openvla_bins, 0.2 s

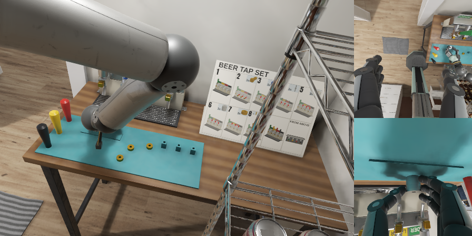R -267 15 902, -15 6 99, -99 -4 -15, 33, tips 0 -25 145, 23 20 146, 0 26 147, -23 19 146. L -584 -461 607, -12 74 66, 98 21 -5, 126, tips 0 76 145, 23 -74 147, 0 -74 147, -23 -74 147. Base. Camera 671, 12 -74 -66

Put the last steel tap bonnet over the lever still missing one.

128 128 128 128 128 128 92 128 124 128 128 134 128 128 132 127 128 134 128 128 128 128 128 128 128 255 128 128 128 128 128 128 128 128 128 128 128 128 128 128 128
